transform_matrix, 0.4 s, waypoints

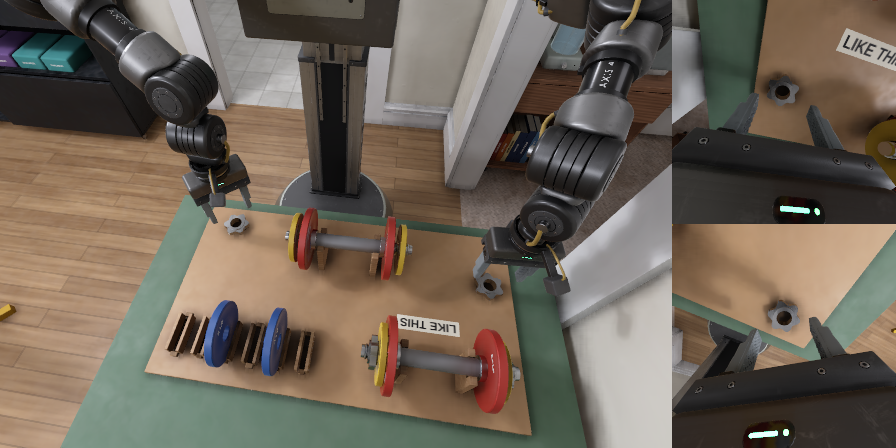R 520 -128 898, 0 0 -100, 65 -76 0, 68. L 591 426 900, 0 0 -100, 5 -100 0, 68. Camera 921 171 1500, -55 -9 -83, -15 99 -1
right matrix: 0.756 0.654 0.005 0.520 0.654 -0.756 -0.001 -0.128 0.003 0.004 -1.000 0.898; gripper: 0.068
left matrix: 0.999 0.053 -0.003 0.591 0.053 -0.999 -0.003 0.426 -0.003 0.003 -1.000 0.900; gripper: 0.068

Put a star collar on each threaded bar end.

right matrix: 0.753 0.658 0.000 0.519 0.658 -0.753 0.002 -0.130 0.001 -0.001 -1.000 0.844; gripper: 0.066
left matrix: 0.999 0.053 0.001 0.590 0.053 -0.999 -0.001 0.429 0.001 0.001 -1.000 0.843; gripper: 0.065
